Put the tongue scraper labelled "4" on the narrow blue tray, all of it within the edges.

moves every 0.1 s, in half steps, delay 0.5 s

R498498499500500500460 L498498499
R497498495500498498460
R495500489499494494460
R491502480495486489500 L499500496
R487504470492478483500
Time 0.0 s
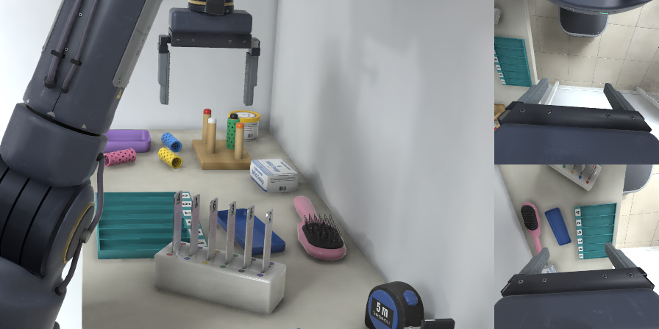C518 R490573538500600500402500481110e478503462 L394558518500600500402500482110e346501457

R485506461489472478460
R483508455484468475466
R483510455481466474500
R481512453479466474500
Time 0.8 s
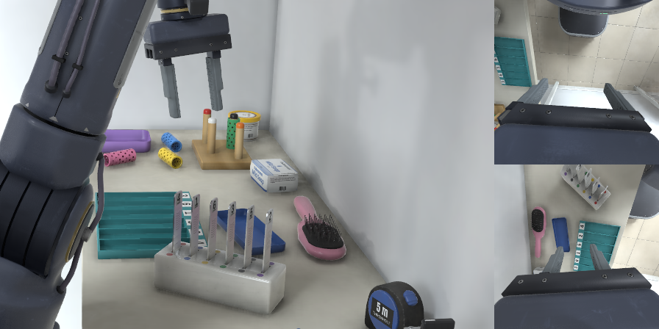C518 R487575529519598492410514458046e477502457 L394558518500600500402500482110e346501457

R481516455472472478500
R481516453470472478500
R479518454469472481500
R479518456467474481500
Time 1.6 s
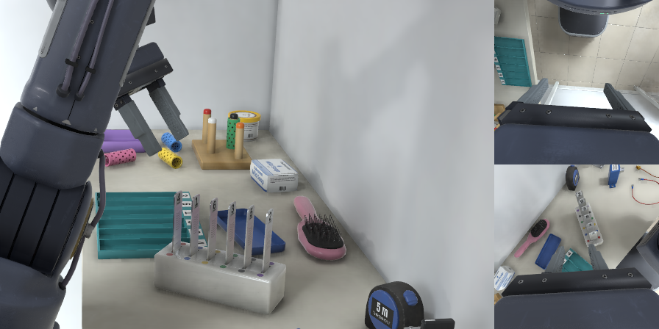C518 R479582511557579477446515417046e476502459 L394558518500600500402500482110e346501457

R496504491493496496500
R497500497498500499500
hold
hold
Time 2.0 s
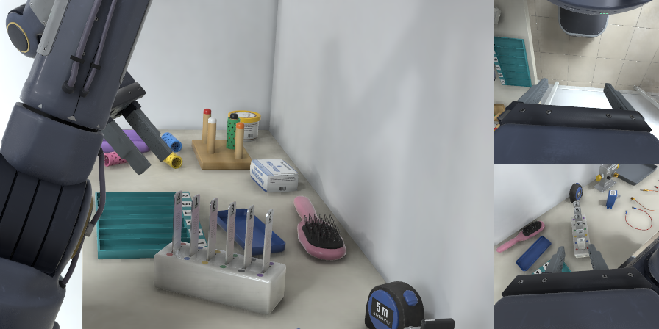C518 R476586503569567473460503408046e474503466 L394558518500600500402500482110e346501457

hold
hold
hold
R499498496
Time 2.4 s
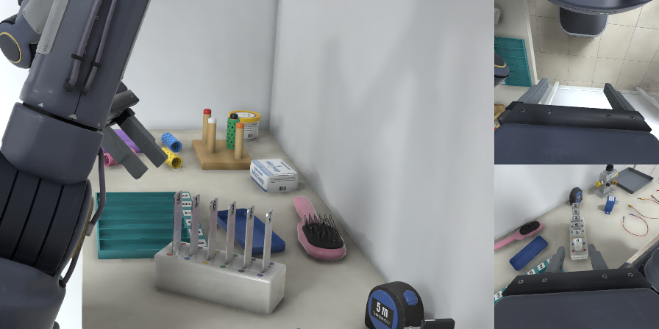C518 R475586502571564471463500407046e473503469 L394558518500600500402500482110e346501457

hold
R497498497
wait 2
R501500496
R506510492
R514522490
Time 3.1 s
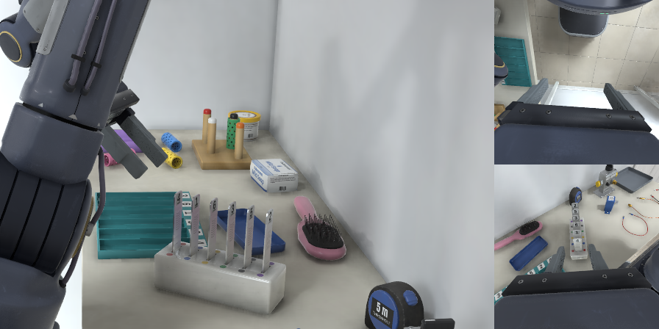C518 R475586502571564471462500407046e473503469 L394558518500600500402500482110e346501457

R523542486
R533556482
R533556482
R524546488500498502490
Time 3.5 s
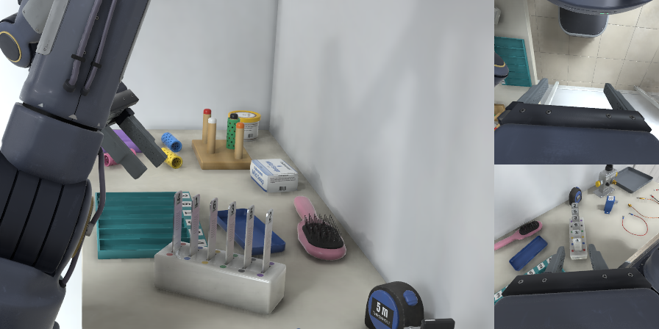C518 R475586502571564471462500407046e473503469 L394558518500600500402500482110e346501457

R516532490
R509520494
R503508495
hold
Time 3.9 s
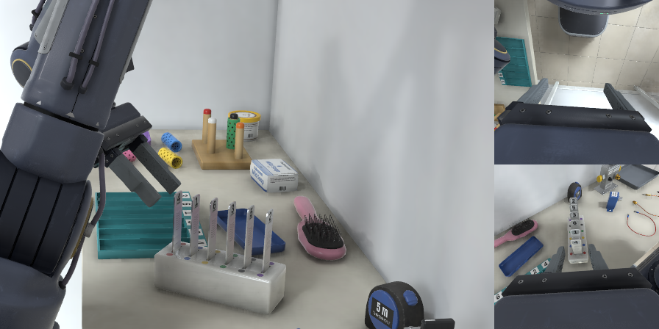C518 R480594499571564471462500407046e474504471 L394558518500600500402500482110e346501457

R500498498
R500498498500500500477
hold
hold
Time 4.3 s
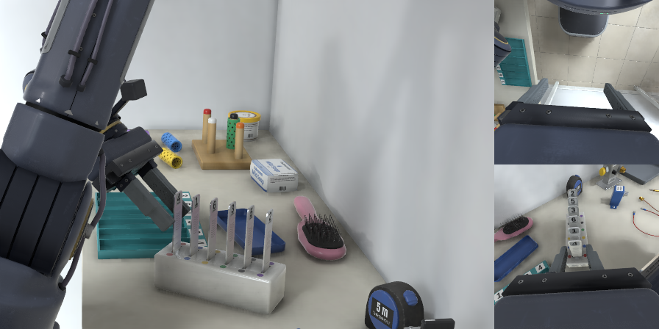C518 R484602498571565472463500407036e474505474 L394558518500600500402500482110e346501457

hold
hold
R500498498500500500490
hold
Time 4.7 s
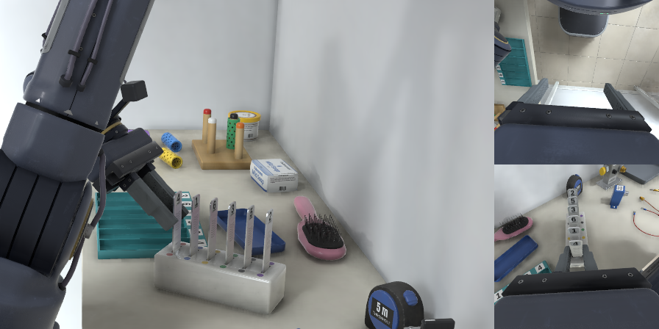C518 R484603497571565472463500407021e474505474 L394558518500600500402500482110e346501457

hold
R498488499
R498474499
R500458498
R500446498
R500432498
R500420498
R500406498
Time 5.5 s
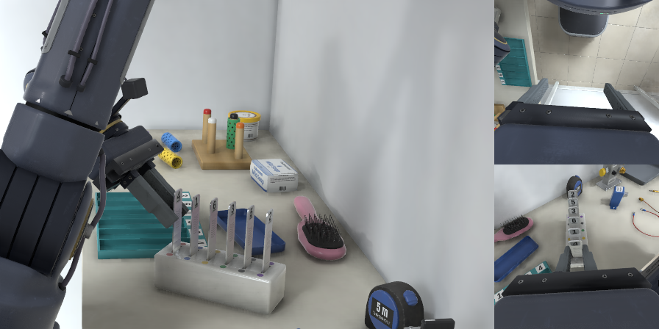C518 R484601498571565472463500407021e474505473 L394558518500600500402500482110e346501457

R500396500502502500500
R509402510514504505500
R519414526530506513500
R533442544542508521500
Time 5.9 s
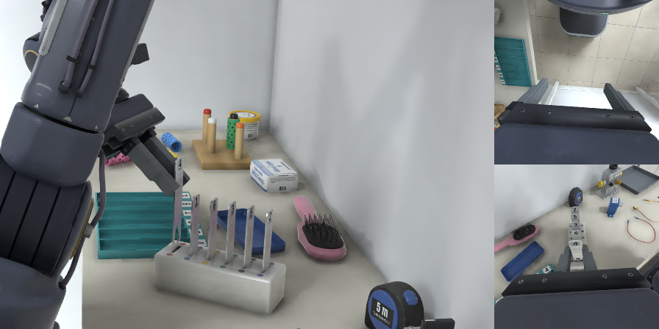C518 R484591498571565472463500407021e475503464 L394558518500600500402500482110e346501457

R544472557547512526500
R548504565548514530500
R548526565549516534500
R543544560545516535500
